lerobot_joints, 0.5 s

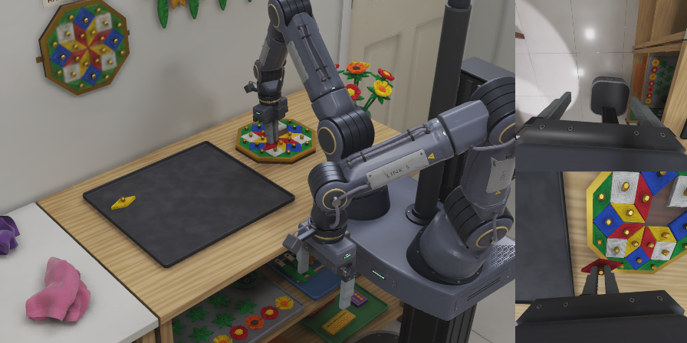R joints 93 25 -10 99 10 42 -32, -18 -598 91, -2 9 -100, -97 -23 0, 11. L joints -16 20 3 102 -22 66 29, 422 140 280, 0 0 -100, 0 -100 0, 110. Torso joints 531. Base. Camera 1110 868 1189, -49 -67 -55, -81 59 0
{"right_j1.pos": 92.7, "right_j2.pos": 24.8, "right_j3.pos": -10.5, "right_j4.pos": 99.1, "right_j5.pos": 9.8, "right_j6.pos": 41.8, "right_j7.pos": -31.5, "right_grip.pos": 10, "left_j1.pos": -16.0, "left_j2.pos": 20.3, "left_j3.pos": 2.7, "left_j4.pos": 102.1, "left_j5.pos": -21.8, "left_j6.pos": 65.9, "left_j7.pos": 29.0, "left_grip.pos": 100, "t1.pos": 531.3, "forward.pos": 0.0, "left.pos": 0.0, "turn_left.pos": 0.0}

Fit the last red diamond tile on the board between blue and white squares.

{"right_j1.pos": 103.9, "right_j2.pos": 38.9, "right_j3.pos": -8.9, "right_j4.pos": 70.4, "right_j5.pos": 11.2, "right_j6.pos": 56.2, "right_j7.pos": -45.9, "right_grip.pos": 7, "left_j1.pos": -16.0, "left_j2.pos": 20.3, "left_j3.pos": 2.7, "left_j4.pos": 102.1, "left_j5.pos": -21.9, "left_j6.pos": 65.9, "left_j7.pos": 29.0, "left_grip.pos": 100, "t1.pos": 531.3, "forward.pos": 0.0, "left.pos": 0.0, "turn_left.pos": 0.0}
